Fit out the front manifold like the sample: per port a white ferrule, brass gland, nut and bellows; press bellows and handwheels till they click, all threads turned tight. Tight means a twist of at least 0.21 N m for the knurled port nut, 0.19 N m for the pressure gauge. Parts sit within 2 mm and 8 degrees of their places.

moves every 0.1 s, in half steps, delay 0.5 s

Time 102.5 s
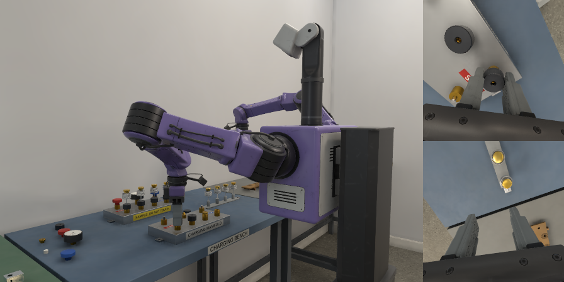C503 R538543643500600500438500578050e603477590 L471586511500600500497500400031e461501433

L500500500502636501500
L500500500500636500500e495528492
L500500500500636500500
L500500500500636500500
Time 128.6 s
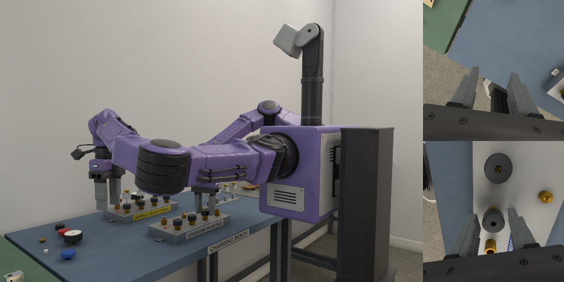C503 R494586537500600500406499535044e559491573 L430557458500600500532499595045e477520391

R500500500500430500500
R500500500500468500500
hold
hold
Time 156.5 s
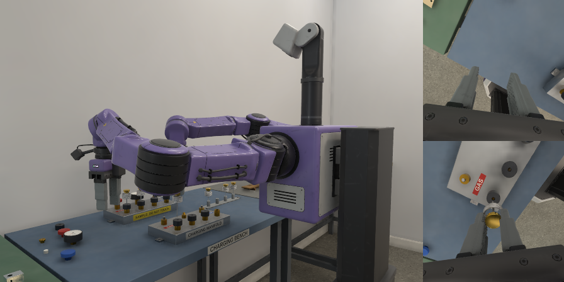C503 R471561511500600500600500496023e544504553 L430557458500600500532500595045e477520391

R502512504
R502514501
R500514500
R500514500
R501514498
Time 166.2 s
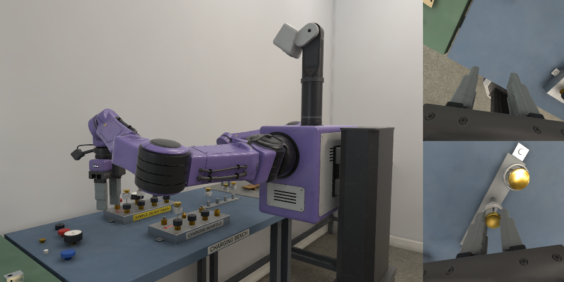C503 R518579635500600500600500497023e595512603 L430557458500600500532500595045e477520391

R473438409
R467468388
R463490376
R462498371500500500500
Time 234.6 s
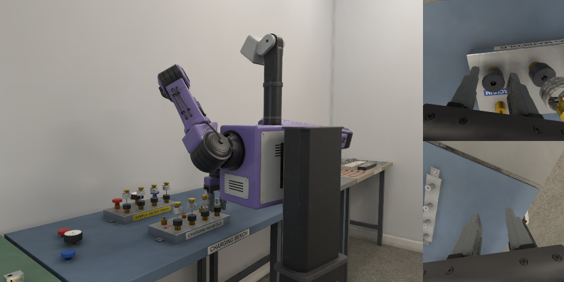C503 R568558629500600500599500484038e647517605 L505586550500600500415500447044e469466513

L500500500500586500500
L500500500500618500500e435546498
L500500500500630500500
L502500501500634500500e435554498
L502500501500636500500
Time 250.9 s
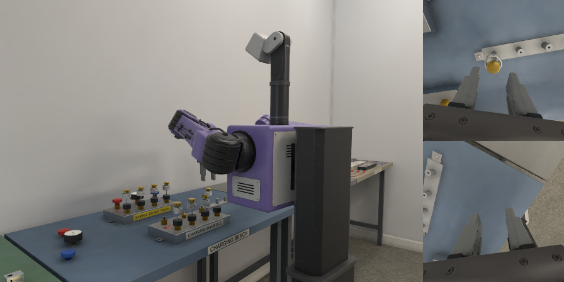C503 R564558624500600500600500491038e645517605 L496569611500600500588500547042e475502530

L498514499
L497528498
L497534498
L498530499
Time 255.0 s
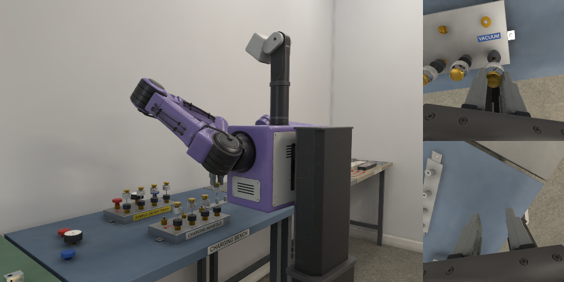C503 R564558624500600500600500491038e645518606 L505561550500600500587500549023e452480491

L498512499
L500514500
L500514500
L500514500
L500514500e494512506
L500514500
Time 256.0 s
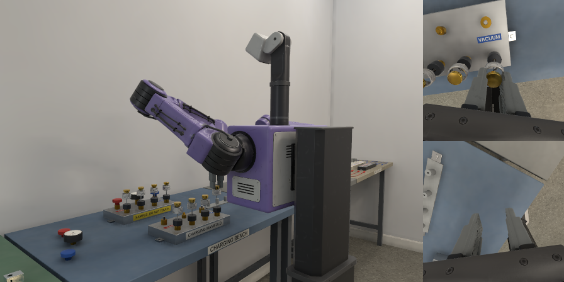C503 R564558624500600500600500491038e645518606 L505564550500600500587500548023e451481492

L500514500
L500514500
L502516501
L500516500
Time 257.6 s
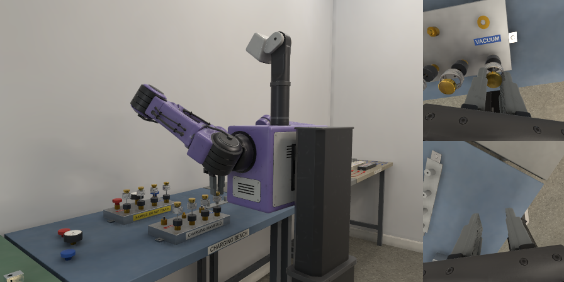C503 R564558624500600500600500491038e645518605 L505570551500600500588500548023e451484495

hold
hold
L498502499500500500535
hold
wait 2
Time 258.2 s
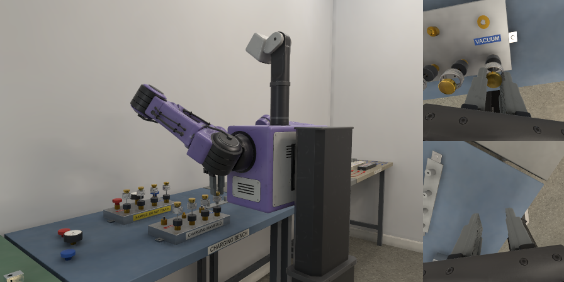C503 R564558624500600500600500491038e645518606 L505570551500600500588500548023e451484495

hold
hold
L500496500500498500500
L497474498500488500500
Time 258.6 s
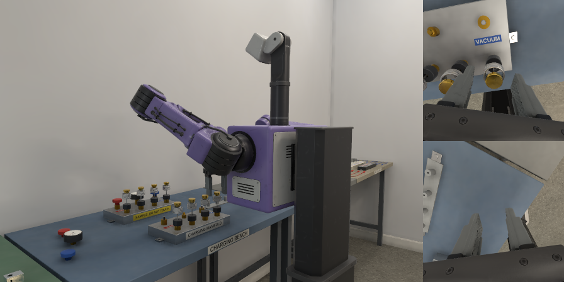C503 R564558624500600500600500491038e645518606 L505571550500600500588500548058e451484495

L488450492500476500500
L462440473500468500500
L430446453500464500500e478486398
L402464435500464500500e465506373
L387482425500462500500e464526363
L381494419499462502500
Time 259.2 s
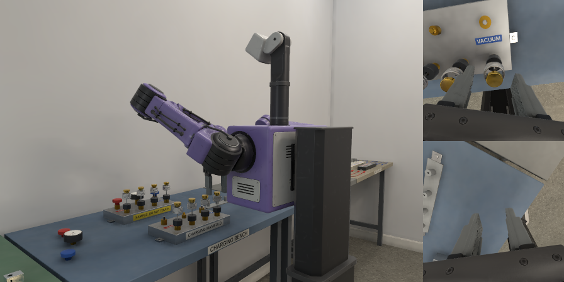C503 R564558624500600500600500491038e645518606 L505568550500600500586500552058e451483494

L381500419497462501500
L382500417497464501500
L382502417497464501500
L382508414499464502500e502592371
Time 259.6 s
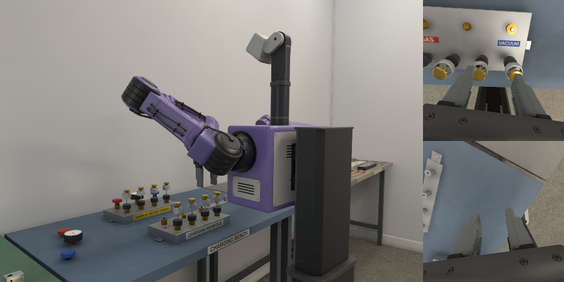C503 R564558624500600500600500491038e645517605 L491560541500600501572499570058e446481474

L383518415499464502500e509606379
L386528415499464502500e516620394
L388538416497462501500
L390542415497462501500
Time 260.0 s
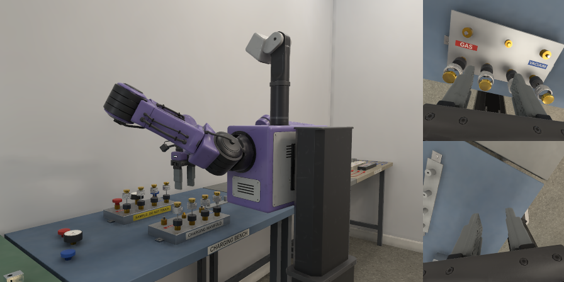C503 R564558624500600500600500491038e645518605 L473560530501600501557499582058e443487456

L390546415496462502500
L389546414496464502500
L390548413496464502500
L391548411497462501500
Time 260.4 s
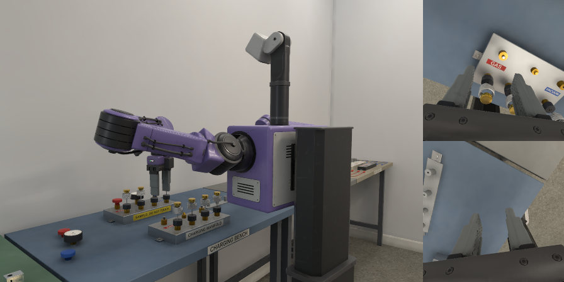C503 R564558624500600500600500491038e645518605 L451563515501600501536498593058e445510430

L391546411497462501500
L392546409497462501500
L394546410499462502500
L395546409498462503500
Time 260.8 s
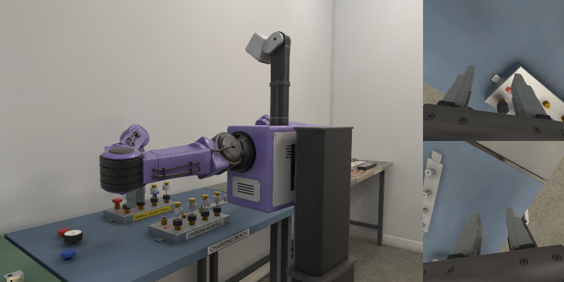C503 R564558624500600500600500491038e645518605 L435569503500600501518499598058e450526422

L398544411498464503500
L409544420497464501500e505518503
L423544434497464501500e498504503
L447544454497462501500e497494501
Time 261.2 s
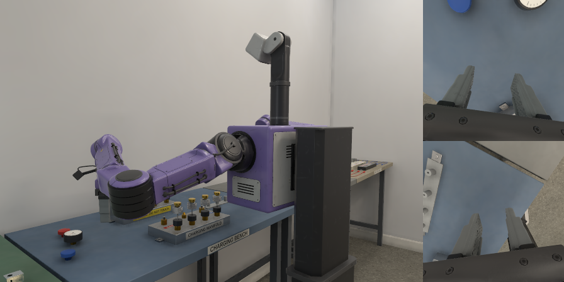C503 R564558624500600500600500491038e645518605 L417577489501600501497499600058e456539418

L468538472498464503500e498486496
L485526486499474502500e500490496
Le501498498
L497504498
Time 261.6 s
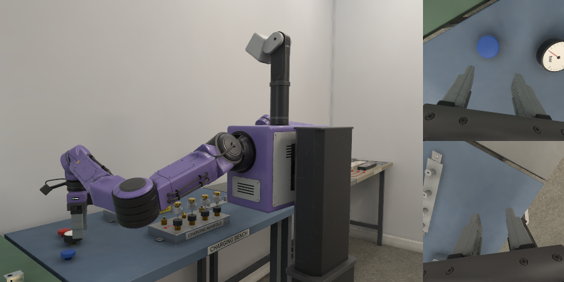C503 R564558624500600500600500491038e645518605 L399585475501600501473500596058e459543417

hold
hold
hold
L502516501
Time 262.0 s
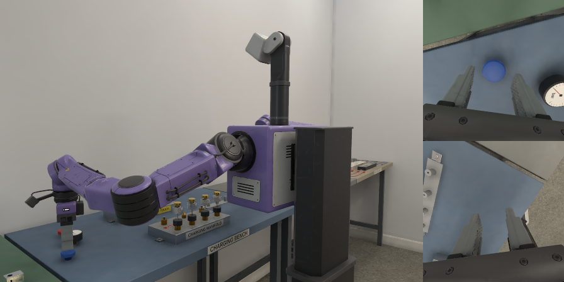C503 R564558624500600500600500491038e645518606 L395590471500600500458500591058e458542417

L503530502
L503538502
L502532501
L500520500
L500510500499500502500
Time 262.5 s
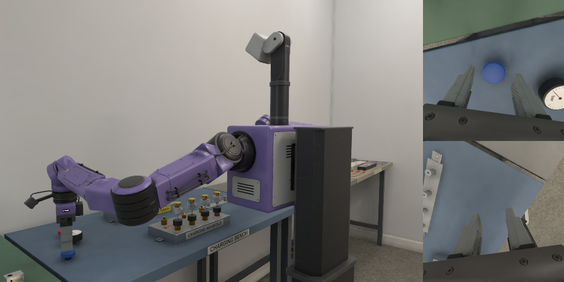C503 R564558624500600500600500491038e645517606 L395590471500600500457500590058e458542417

hold
hold
hold
L500500500500500500460
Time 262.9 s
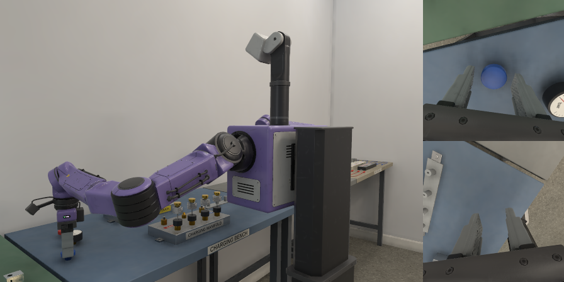C503 R564558624500600500600500491038e645517606 L395595471500600500457500590058e459543417

L500500500500500500460
L500500500500500500460
L500500500500500500490
L500500500500500500490
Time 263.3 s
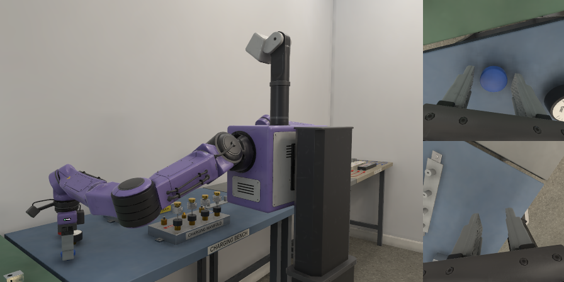C503 R564558624500600500600500491038e645517606 L395597472500600499457500590058e459543417

L500500500500500500490
hold
hold
hold
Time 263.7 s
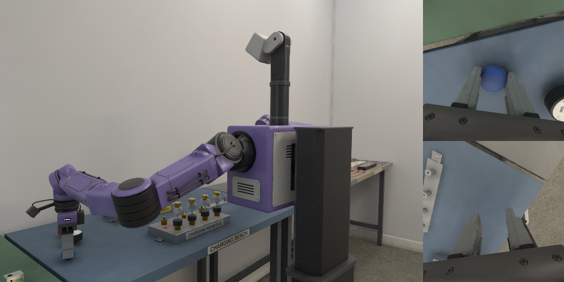C503 R564558624500600500600500491038e645517606 L395597472500600500457500590038e459543417

hold
L505476503
L512452510
L533436533
L557438556e494482498
L579450577e492484502
L589462588501500498500
L595470592
L597472593
L599474594
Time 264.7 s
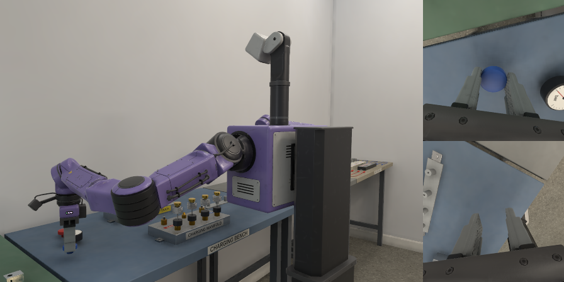C503 R564558624500600500600500491038e645517606 L397591473499600500457500590038e459541416

L598474596
L599474597
L600474595
L599474594
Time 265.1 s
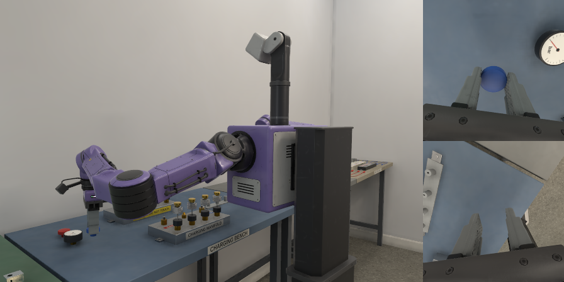C503 R564558624500600500600500491038e645517606 L411583487499600499457500590038e457538417

L599474594
L598478596
L599484597
L601490598
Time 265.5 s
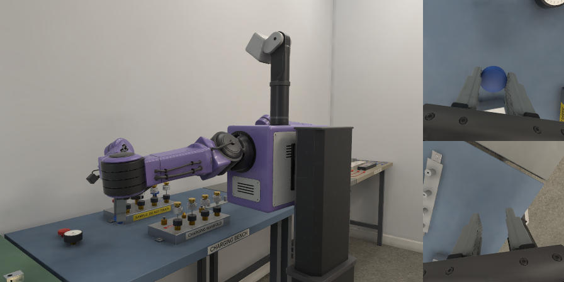C503 R564558624500600500600500491038e645517606 L429578504499600499457500590038e448522424

L601496598
L601498598e497432634
L601500598e505448636
L601500598e514458637
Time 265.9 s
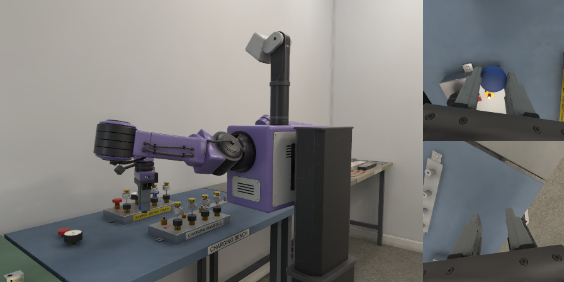C503 R564558624500600500600500491038e645517606 L444574517499600499457500590038e443508435

L600500600e524464637
L599500597e532472632
L597502593
L585510583
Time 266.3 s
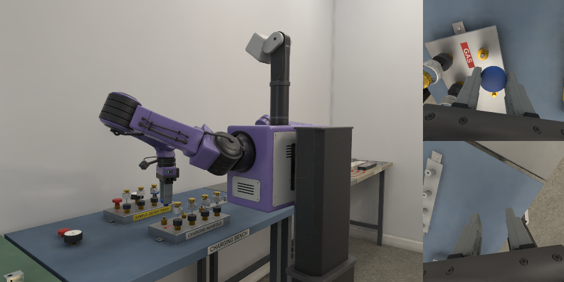C503 R564558624500600500600500491038e645517606 L460573533499600499457500590038e441492457

L568522568
L545530545
L523532527
L508524510
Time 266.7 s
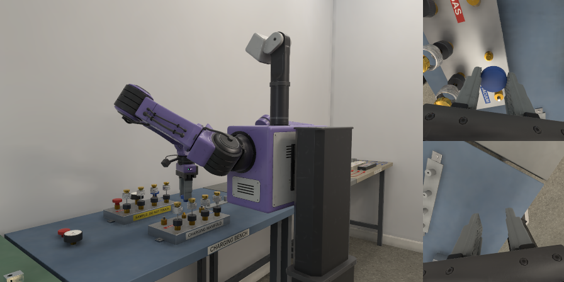C503 R564558624500600500600500491038e645518606 L479573551499600499457501590038e446484485

hold
hold
hold
hold
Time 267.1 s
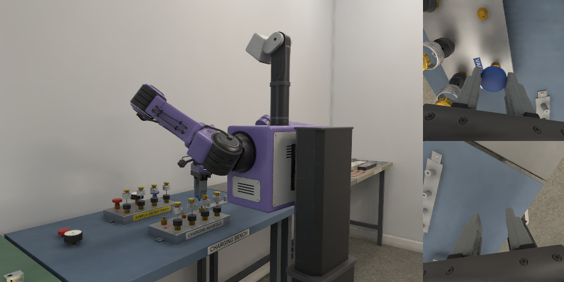C503 R564558624500600500600500491038e645518606 L489576560499600499457500590038e451484496

L499502502
L499506502
L499510502
L500512500e493512503
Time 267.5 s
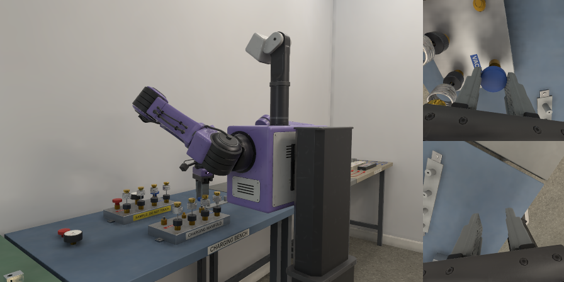C503 R564558624500600500600500491038e645518606 L491579562500600500457500590038e451485499

L500514500e494514506
L500514500e493512503
L500514500e496506502
L498518499
L498522499
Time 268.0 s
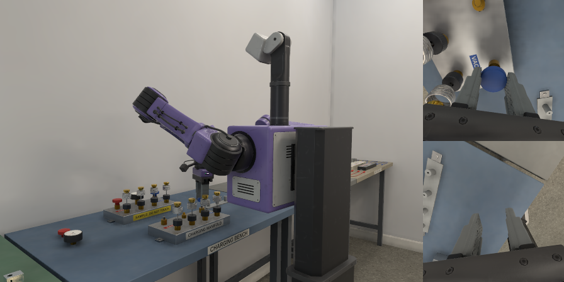C503 R564558624500600500600500491038e645518606 L490580562500600500457500590038e451486499

L498526499
L496502502500500500500
L494496498498500499500
hold
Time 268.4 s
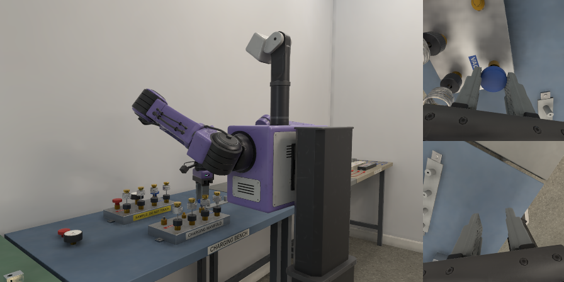C503 R564557623500600500600500491038e645517606 L491581562499600500457499590038e451487500

L497494498
hold
hold
L497500498
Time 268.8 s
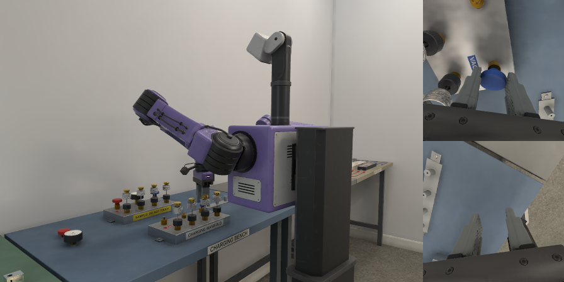C503 R565558624500600500600500491038e645518605 L491583562499600501457499590038e451488500

L497502498
hold
hold
L497490498
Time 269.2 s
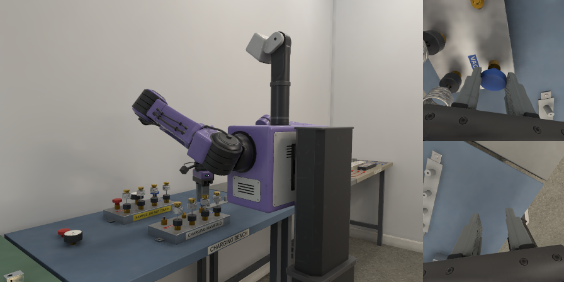C503 R565558624500600500600500491038e645518606 L491582562500600501457500590038e451487499

L497480498497500501500
L497480498
L499486497
hold
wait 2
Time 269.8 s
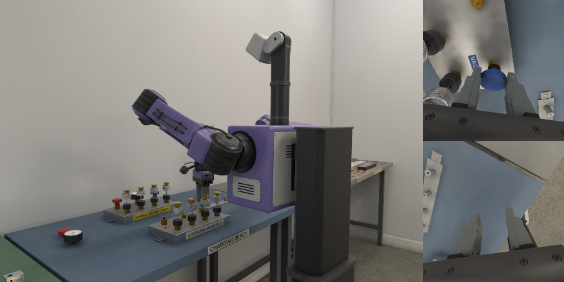C503 R564558624500600500600500491038e645518606 L491582562500600501457500590038e451487499

L500500500503500492500
L500500500508500484500
L497502501513500473500
L496504500514500466500
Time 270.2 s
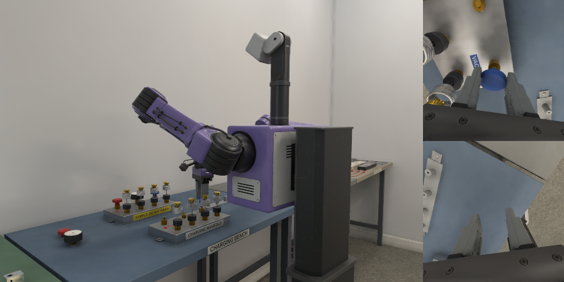C503 R564558624500600500600500491038e645518606 L490579562500600500457500590038e451486498

L496506500514500466500
L497506501513500468500e458554447
L499504502512500474500
L500504500507500481500
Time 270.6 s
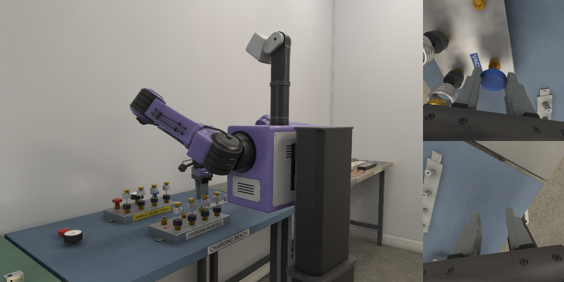C503 R564558624500600500600500491038e645518606 L490579562505600502457501590038e450487497

L498502499505500489500
hold
hold
hold
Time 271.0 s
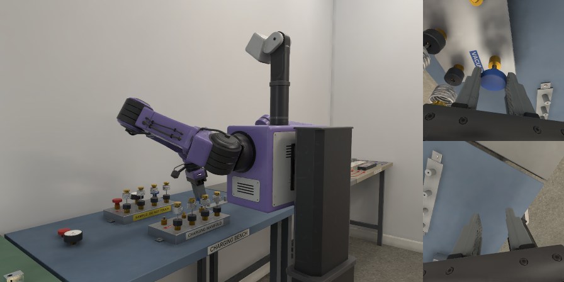C503 R564558624500600500600500491038e645518605 L490580562524597509457502590038e442494488

hold
L503502499
L503504499
L503508499
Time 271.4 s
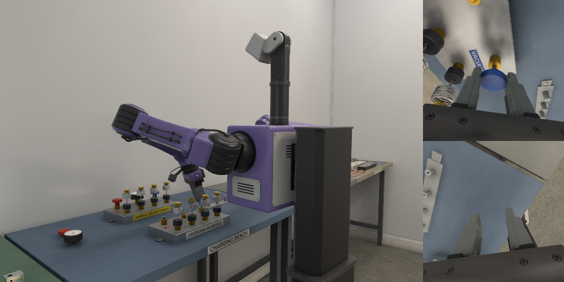C503 R564558624500600500600500491038e645517605 L490580562531594512458502591038e439499484

L500512500
L500514500
hold
hold
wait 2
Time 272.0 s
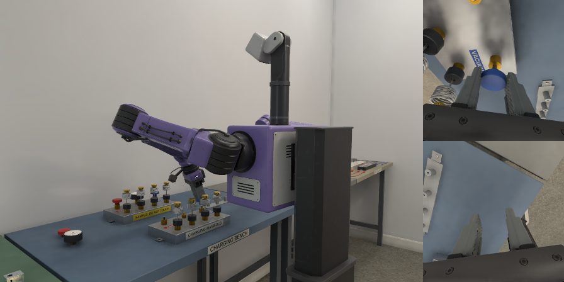C503 R564558624500600500600500491038e645517606 L490581562531594512458502591038e439499485

L500502500
L500506500
L500510500
L500512500
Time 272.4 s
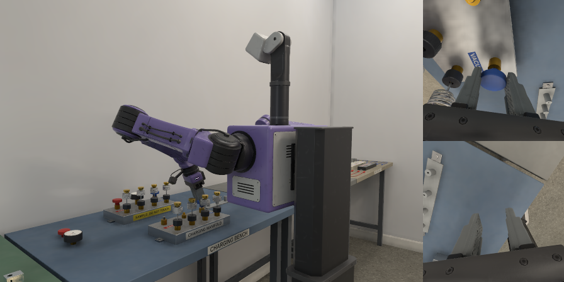C503 R564558624500600500600500491038e645517606 L490582562531594512458502591038e439500485

L502514501
L503516499
L503520499
L504524500
L499500502500500500500
hold
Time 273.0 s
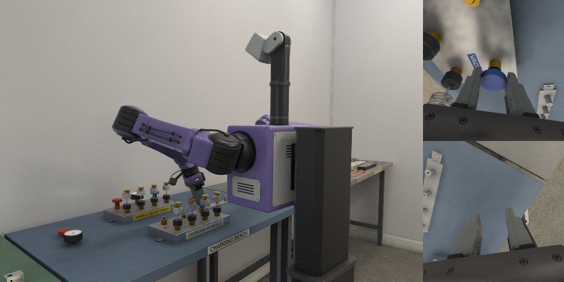C503 R564558624500600500600500491038e645517606 L490584562531594512458502591038e439500485

hold
hold
hold
hold
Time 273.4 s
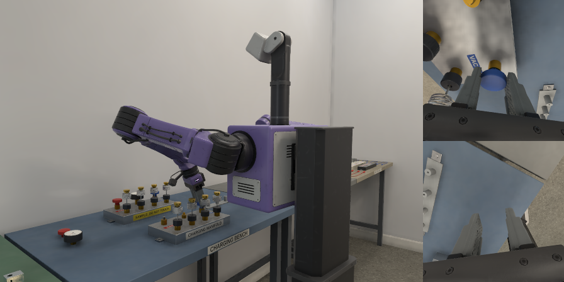C503 R564557623500600500600500491038e645517606 L490584562531594512457502590038e439501486

L500500500499502502500
L502502501
hold
L502502501500500500500
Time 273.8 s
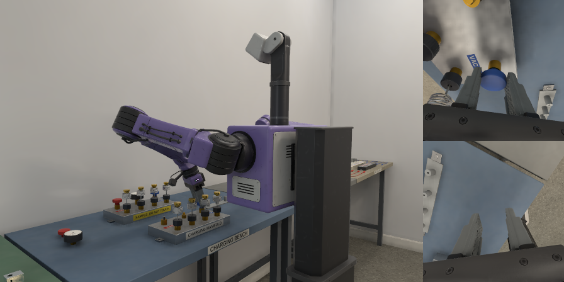C503 R564558624500600500600500491038e645518606 L490584562531594512457503590038e439500485

hold
hold
L500502500500500500520
hold
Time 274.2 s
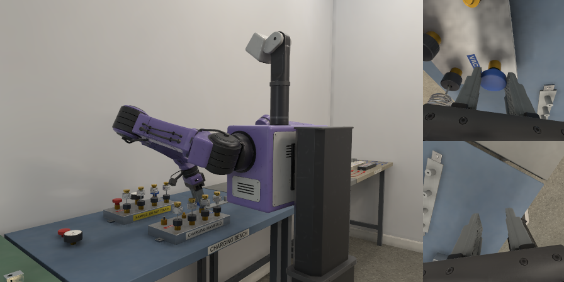C503 R564557624500600500600500491038e645517605 L490584562531594512458503591038e439500486

hold
L501500498
L501500498
hold
L498486499
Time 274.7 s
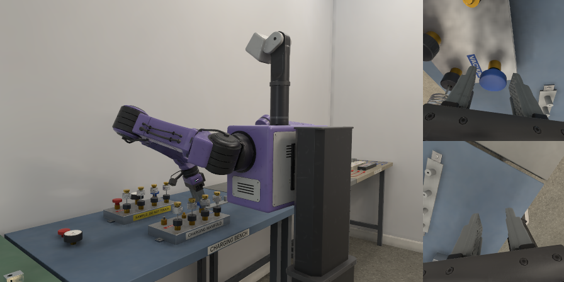C503 R564558624500600500600500491038e645517606 L490584562531594511458503591058e439500486

L496462500500498504500
L475444491498496506500
L441440477496494509500
L406456461495494508500e492492428
L381480452495492508500e486508418
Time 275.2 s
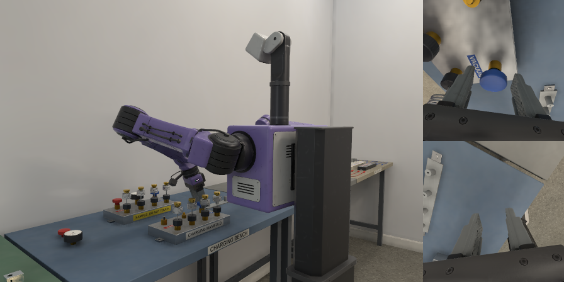C503 R564558624500600500600500491038e645517605 L490584562531594512458503591058e439500486

L370500447495492508500e486520418
L365510447496492509500e490522422
L365514447496492509500e493524429
L364514446495492508500e496524436
